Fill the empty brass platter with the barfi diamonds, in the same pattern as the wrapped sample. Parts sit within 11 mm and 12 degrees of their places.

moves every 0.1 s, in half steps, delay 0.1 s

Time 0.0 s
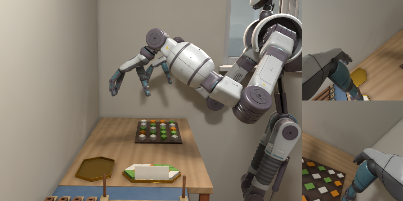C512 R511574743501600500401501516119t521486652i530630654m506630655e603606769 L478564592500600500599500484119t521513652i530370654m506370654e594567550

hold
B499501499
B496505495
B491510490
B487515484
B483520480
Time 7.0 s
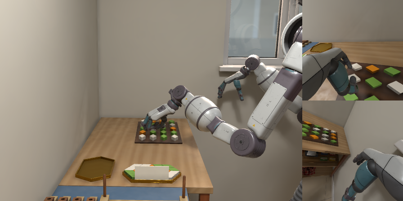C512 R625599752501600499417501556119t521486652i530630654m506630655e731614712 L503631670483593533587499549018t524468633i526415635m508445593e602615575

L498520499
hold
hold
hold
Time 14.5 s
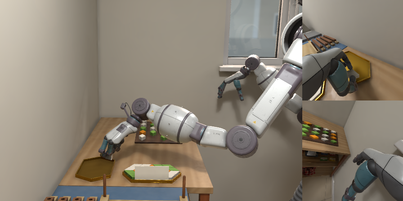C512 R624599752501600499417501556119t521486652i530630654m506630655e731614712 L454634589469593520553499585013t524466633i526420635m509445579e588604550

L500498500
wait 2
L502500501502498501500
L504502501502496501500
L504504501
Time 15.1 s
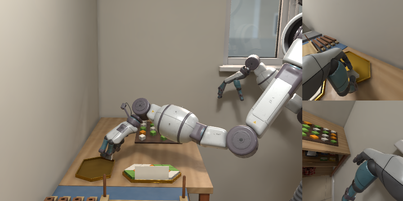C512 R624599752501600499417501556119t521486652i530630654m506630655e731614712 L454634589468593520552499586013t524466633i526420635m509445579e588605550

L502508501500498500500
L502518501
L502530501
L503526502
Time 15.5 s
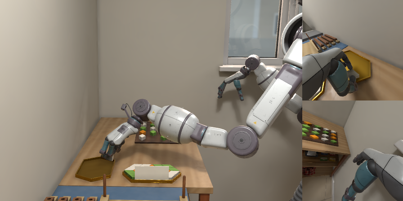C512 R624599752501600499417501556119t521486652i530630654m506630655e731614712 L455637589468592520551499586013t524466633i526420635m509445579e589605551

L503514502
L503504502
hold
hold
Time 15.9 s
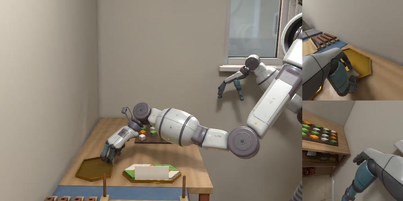C512 R625599752501600499417501556119t521486652i530630654m506630655e731614712 L455640590468592520551499586013t524466633i526420635m509445579e590606551

hold
Lt501494498i501506498
L500502500t500498499i500502499
L500500500t500501500i500499500
L500496500
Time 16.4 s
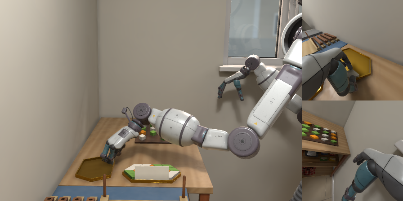C512 R624599752501600499417501556119t521486652i530630654m506630655e731614712 L455640590468592520551499586013t524466633i526420635m509445579e590606551

L500484500t500502500i500499500
L500474503t500503500i499496500m500501505
L510468520500504500500i499495500m500500507
L518468545500508500500m500500507e498500503
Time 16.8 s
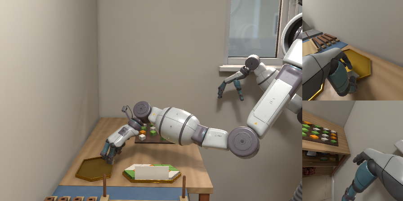C512 R624599752501600499417501556119t521486652i530630654m506630655e731614712 L455636590468592520551499586017t524468633i525417636m509445582e589606551

L531480578500514500500m500500507e504506514
L542492602500520500500m500500506e509510525
L550500624500524500500m500500505e516516535
L552500631500524500500m500500503e512514540
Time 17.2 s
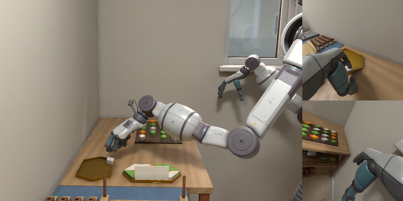C512 R624599752501600500417501556119t521486652i530630654m506630655e731614712 L462632607470592523560499580019t524469633i525414636m509445591e591608555

L554502635501526498500e511514544
L553498633501526498500e510512546
L554500635500526500500e509510550
L554500635500526500500e508508552
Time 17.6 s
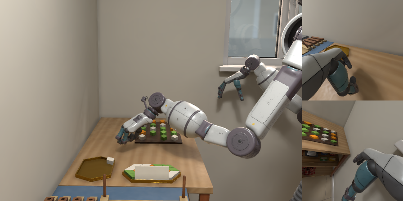C512 R624599752501600500417501556119t521486652i530630654m506630655e731614712 L474633634475593528573499568019t524469633i525414636m509445593e593610565

L553500633501526498500e505504552
L551502626503524500500e505502552
L541508606502520501500e505502545
L534516583500516500500e508504535
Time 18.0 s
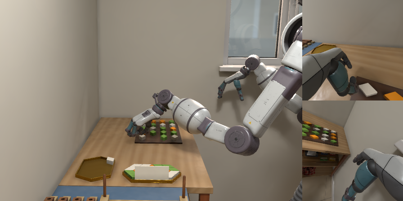C512 R624599752501600500417501556119t521486652i530630654m506630655e731614712 L484633661479592532584500555019t524469633i525414636m509445593e594611576

L522518550501510498500
L510508526503506500500
L502504507
hold
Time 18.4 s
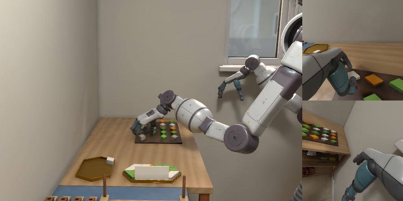C512 R624599752501600499417501556119t521486652i530630654m506630655e731614712 L488635671482592533587500549019t524469633i525414636m509445593e595611579

hold
hold
hold
L498510499t500498500i500502500
L500520497t500495500i501505500
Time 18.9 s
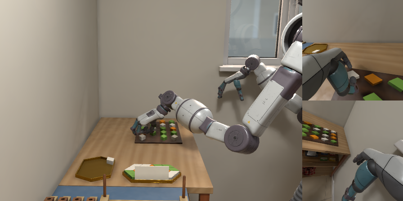C512 R625599752501600499417501556119t521486652i530630654m506630655e731614712 L489636671482592534587499549019t524469633i525414636m509445593e596611579

L501518498i501505500
Li501505500
Li500505500
Lt500502499i500502499
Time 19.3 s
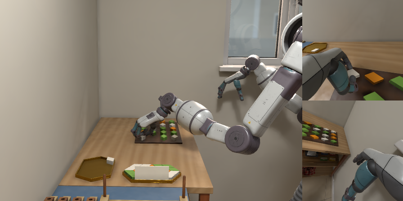C512 R624599752501600499417501556119t521486652i530630654m506630655e731614712 L488638671482592534587499549013t524465634i526419636m509445593e596612579

Lt501498498i501504497m500500497
Lt501494497i501506496m500501496
L500496500
L500480500t500492497i501508497m500500496
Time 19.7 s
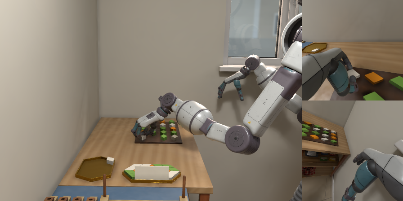C512 R624599752501600499417501556119t521486652i530630654m506630655e731614712 L489638671482592534587499549013t525466633i526420635m509446589e596612579

L497464498500498500500m500500496
L488458480500496500500m500500496
L477466459500492500500m500500496e484490482
L461480426500486500500e482490468
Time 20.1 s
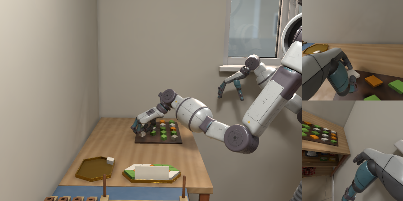C512 R625599752501600499417501556119t521486652i530630654m506630655e731614712 L486631667481592533586499551013t524466633i526420635m509446584e594611577

L447492402500480500500m500500496e484492462
L438502382498478499500e487492459
L433502376498476499500m500499497e483490456
L431498374500474500500e482486458
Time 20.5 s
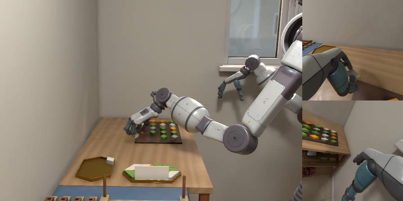C512 R624599752501600499417501556119t521486652i530630654m506630655e731614712 L476630648477592530579499562013t524466633i526420635m509446580e591609569

L432502373500474500500e481486460
L432500373500474500500e478484463
L432498373497474500500e476480466
L433500376497476500500e475478470
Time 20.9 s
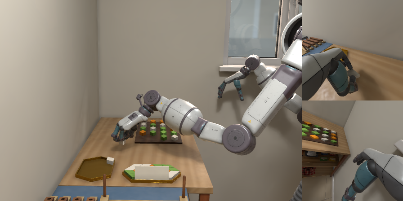C512 R625599752501600499417501556119t521486652i530630654m506630655e731615712 L460630618472593525564499577013t524466633i526420635m509445579e587605561

L435500382499478502500e474478475
L447512399500480500500e479482481
L459520422499484502500e484486488
L474516452499490502500e489492494
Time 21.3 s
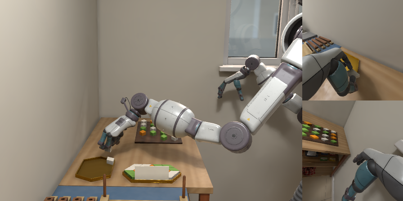C512 R624599752501600499417501556119t521486652i530630654m506630655e731614712 L448632597469593522553498585013t524466633i526420635m509445579e582602557

L486512476497494500500e494496498
L497506495
hold
hold
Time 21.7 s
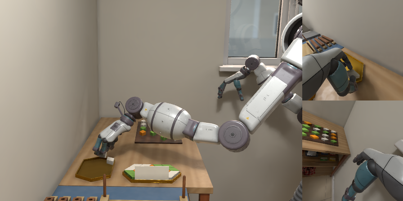C512 R624599752501600499417501556119t521486652i530630654m506630655e731614712 L447634594468593520551499586013t524466633i526420635m509445579e582601557

hold
hold
hold
L500506500502498501500
L503512500502496501500
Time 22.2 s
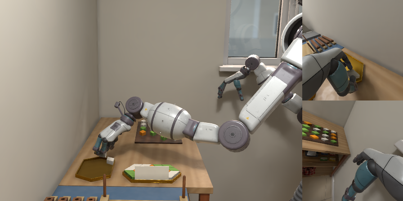C512 R624599752501600499417501556119t521486652i530630654m506630655e731614712 L447634594468593520551499586013t524466633i526420635m509445579e582601557

L503524500
L500530500
L502526501
L503514502
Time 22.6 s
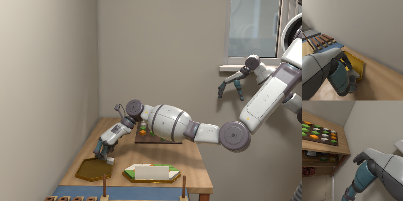C512 R625599752501600499417501556119t521486652i530630654m506630655e731614712 L447639594467592520550499587013t524466633i526420635m509445579e583602558

hold
hold
hold
L500502500t500494498i501506498
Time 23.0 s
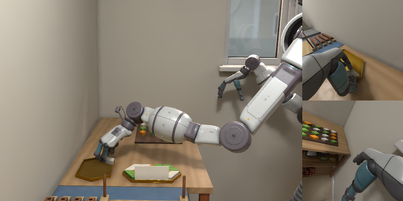C512 R625599752501600499417501556119t521486652i530630654m506630655e731614712 L447640594467592520550499587013t524466633i526420635m509445579e583602558

Lt500498499i500502499
Lt500501500i500499500
L500498500
L500486500t500502500i500499500
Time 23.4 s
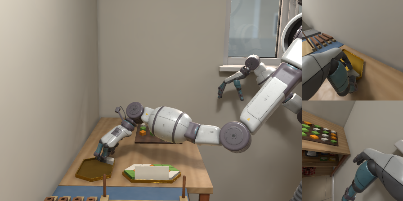C512 R625599752501600499417501556119t521486652i530630654m506630655e731614712 L447640594467592520550499587014t524466633i526419635m509445579e583603558

L503472502t500503500i499496500m500501503
L511464519500504500500t500503500i499495500m500500507
L523466539500506500500m500502509
L538480568498512499500m500500508e513510510
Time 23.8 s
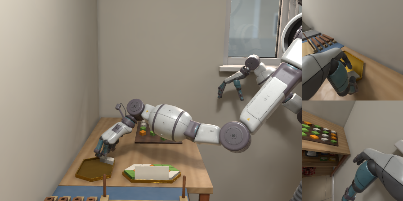C512 R624599752501600499417501556119t521486652i530630654m506630655e731614712 L449634597468592520551499586019t524469633i525415635m509446584e584603558

L553492591498514499500m500500506e518516516
L563500608501518498500m500499504e524520524
L566500616501520498500e526522531
L567498619500520500500e526520535
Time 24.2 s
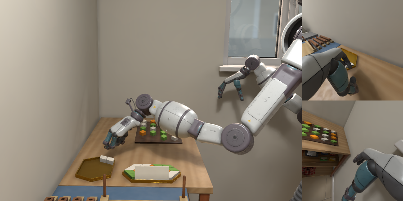C512 R624599752501600499417501556119t521486652i530630654m506630655e731614712 L460633615470593523560499580020t524470633i525414635m509446592e588607563

L568502620500520500500m500500501e526518538
L567502619500520500500e523516539
L567500619501520498500e521514542
L570502619501520498500e521514545
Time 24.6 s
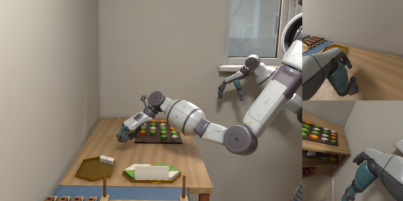C512 R624599752501600500417501556119t521486652i530630654m506630655e731614712 L474632640473593527570500571020t524470633i525414635m509446593e593610571

L568500617501520498500e520510546
L567498619500520500500e517508549
L568500620500520500500e516506551
L568502617501520498500e514504550
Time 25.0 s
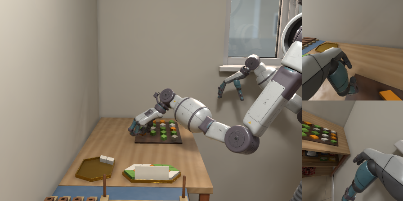C512 R625599752501600500417501556119t521486652i530630654m506630655e731614712 L488632664477593530580500561020t524470633i525414635m509446593e597612581

L563498611503518500500e491492531
L554508593503516500500e487490520
L541518571500512500500e494494518
L525516545501508498500e497496513
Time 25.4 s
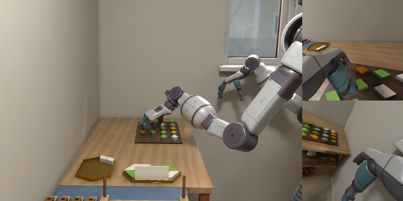C512 R625599752501600499417501556119t521486652i530630654m506630655e731614712 L501634685481593533586500551020t524470633i525414635m509446593e596611587

L513508523e492494501
L503506505501502498500e492496494
hold
hold
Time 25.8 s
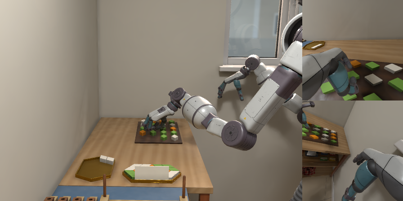C512 R624599752501600499417501556119t521486652i530630654m506630655e731614712 L503636690482593533587499548020t524470633i525414635m509446593e595610587

hold
hold
L500512500t500498500i500502500
L500520500t500495500i501505500
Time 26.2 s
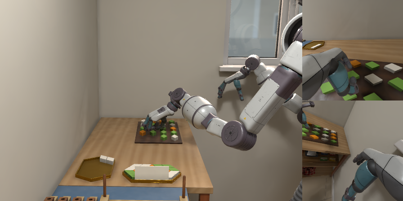C512 R625599752501600499417501556119t521486652i530630654m506630655e731614712 L503636690482593534588499548019t524469633i525414635m509446593e595610587

L501518498i501505500
Li501505500
Lt500498500i500505500
Lt500502499i500501499
Lt500499498i500503498m500500498
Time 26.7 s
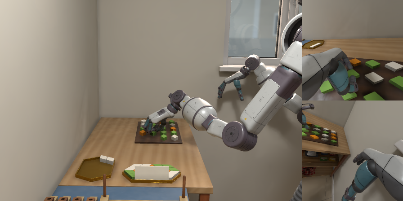C512 R624599752501600499417501556119t521486652i530630654m506630655e731614712 L503638690482593534588499548013t524466634i526420636m509446593e595610587

Lt501495498i501505497m500501496
Lt501494498i501506498
Lt501493498i501508498m500500496
Lt500492497i501508497m500500496
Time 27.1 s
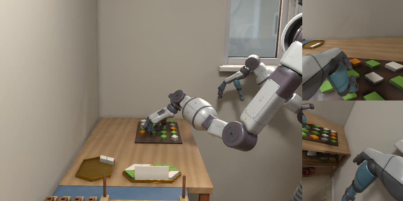C512 R624599752501600499417501556119t521486652i530630654m506630655e731614712 L503638690482593534588499548012t524466633i526420635m509447589e595610587

Lm500500496
Li501508497m500500496
L500498500
L500484500m500500496
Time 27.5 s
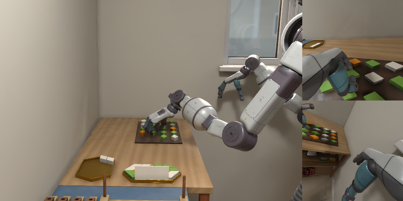C512 R624599752501600499417501556119t521486652i530630654m506630655e731614712 L503638690483593534588499548012t524465633i526421636m509446584e595610587

L498464499
L487458484500502500500m500499497
L474464462500504500500e479492465
L455482431500510500500e474490436
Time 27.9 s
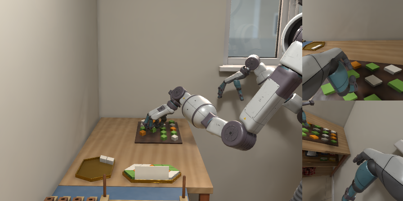C512 R625599752501600499417501556119t521486652i530630654m506630655e731614712 L502632688483593534588499548012t524465633i526421636m509445580e593609584

L439492409500514500500m500499499e473488415
L427498392501516498500e472484399
L422500382503518500500e472480394
L419498380502520501500e473474392
